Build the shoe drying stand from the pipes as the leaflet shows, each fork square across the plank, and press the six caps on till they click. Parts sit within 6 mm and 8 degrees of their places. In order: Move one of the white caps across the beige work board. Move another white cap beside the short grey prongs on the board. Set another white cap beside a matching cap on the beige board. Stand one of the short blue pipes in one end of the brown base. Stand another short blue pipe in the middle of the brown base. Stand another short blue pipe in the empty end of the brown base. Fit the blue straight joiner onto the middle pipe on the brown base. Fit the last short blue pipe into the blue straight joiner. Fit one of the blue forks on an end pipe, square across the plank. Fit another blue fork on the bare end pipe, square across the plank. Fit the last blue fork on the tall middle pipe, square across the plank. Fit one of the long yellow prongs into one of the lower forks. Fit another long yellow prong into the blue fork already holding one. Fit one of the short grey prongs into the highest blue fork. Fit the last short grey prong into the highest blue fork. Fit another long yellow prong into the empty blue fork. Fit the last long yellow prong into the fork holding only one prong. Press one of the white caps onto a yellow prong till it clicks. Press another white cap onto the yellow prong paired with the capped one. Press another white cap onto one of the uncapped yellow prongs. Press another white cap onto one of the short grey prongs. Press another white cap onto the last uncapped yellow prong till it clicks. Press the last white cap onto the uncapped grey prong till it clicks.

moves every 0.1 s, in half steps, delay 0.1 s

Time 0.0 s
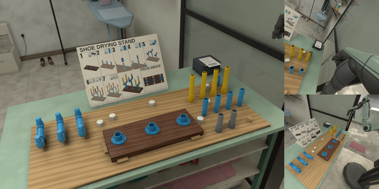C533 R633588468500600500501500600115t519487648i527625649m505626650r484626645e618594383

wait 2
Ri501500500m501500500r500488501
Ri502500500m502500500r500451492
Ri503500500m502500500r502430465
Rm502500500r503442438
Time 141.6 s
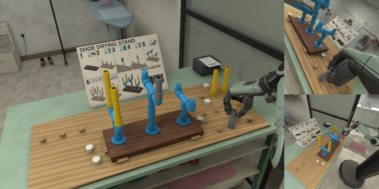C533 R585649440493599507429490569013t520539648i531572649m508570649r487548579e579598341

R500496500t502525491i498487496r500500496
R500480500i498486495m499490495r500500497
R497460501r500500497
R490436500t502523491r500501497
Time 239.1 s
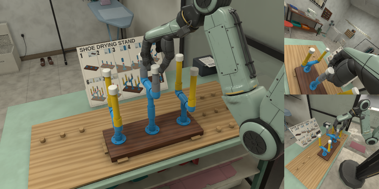C533 R508582419490599508423488563017t520540648i531578650m509574649r486552567e567596355

hold
hold
hold
hold
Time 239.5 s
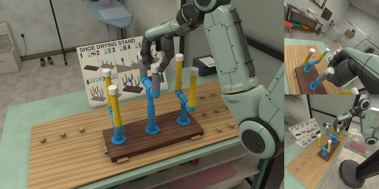C533 R508582419491599507423488563017t520540648i531578650m509574649r486552567e567596355

hold
R501496498
hold
hold
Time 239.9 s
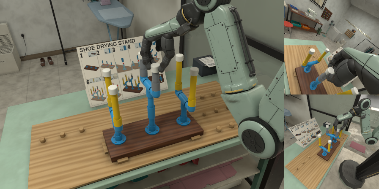C533 R508581419491599507423488563017t520540648i531578650m509574649r486552567e567596355

hold
hold
R503510499t503522492i498487496m499489495
R504520501501500498500t500504499i500498499m500498499
Rt500499500i500501500m500501500
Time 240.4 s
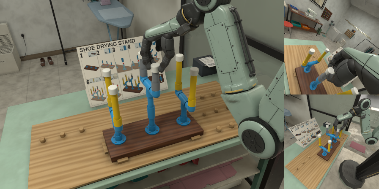C533 R508583419491599507423488563017t520540648i531578650m509575649r486552567e568597353

R500504500
R500498500i500501500m500501500
R500492500t500500499i500501500m500501500
R500474500t500497500i500504500m500504500
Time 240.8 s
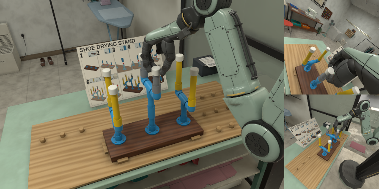C533 R508583419491599508423488563022t520537648i532580650m509577649r486552567e568597353

R494460498t500490500i499508500m500508500r500498505
R463458487t500486501i499510500m499511500r500497508
R429464473t500487500i499510499m499511500r500497508
R408474464t500493500i500504499m500506500r500499507
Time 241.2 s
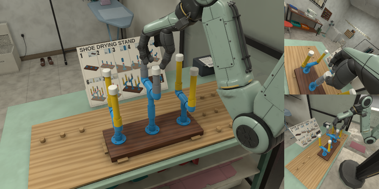C533 R503576417491599508423488563043t520526648i531589650m508587650r486549574e560594360

R403482461t500497500
R403488461501502503500i500498500r500500503
R406492460
R409502460
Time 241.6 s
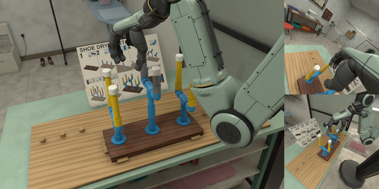C533 R482572408491599508424488564051t520521648i531591649m509591650r486548579e547591360

R408510462
R408520462
R415528462
R438532470
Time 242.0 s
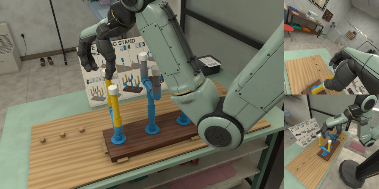C533 R462575399491599508424488564050t520521648i531590649m509591650r486548579e540589356

R462528481
R483518493
hold
hold
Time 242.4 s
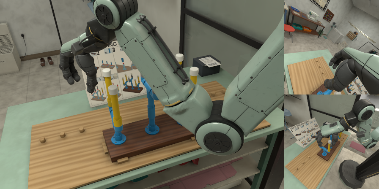C533 R454580396491599508424488564050t520521648i531590649m509591650r486548579e539590354

hold
hold
hold
hold
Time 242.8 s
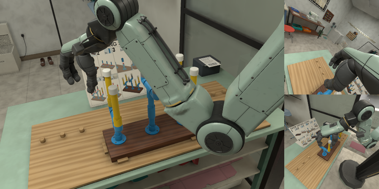C533 R454580396491599508424487564050t520521648i531590649m509591650r486548579e540590354

hold
hold
hold
hold
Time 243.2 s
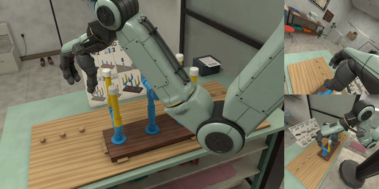C533 R454580396490599508424487564050t520521648i531590649m509591650r486548579e540590354

hold
hold
hold
hold
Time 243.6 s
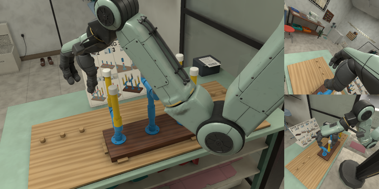C533 R454580396490599508424487564050t520521648i531590649m509591649r486548579e540590354

done
